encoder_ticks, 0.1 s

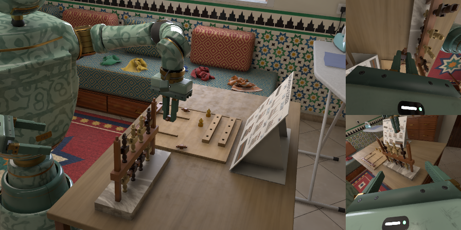R joints 88 76 -82 131 -69 27 -42, 462 -157 264, 36 88 -33, 93 -38 0, 110. L joints 114 32 -93 77 -120 120 -68, 583 180 262, -2 2 -100, -96 -29 1, 14. Torso joints 281. Base. Camera 1219 -505 752, -60 66 -46, 72 69 6
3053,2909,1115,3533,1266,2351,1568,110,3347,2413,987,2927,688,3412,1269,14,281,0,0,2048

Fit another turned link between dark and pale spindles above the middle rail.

3053,2909,1114,3534,1264,2350,1570,110,3320,2340,1009,2917,679,3392,1384,0,281,0,0,2048
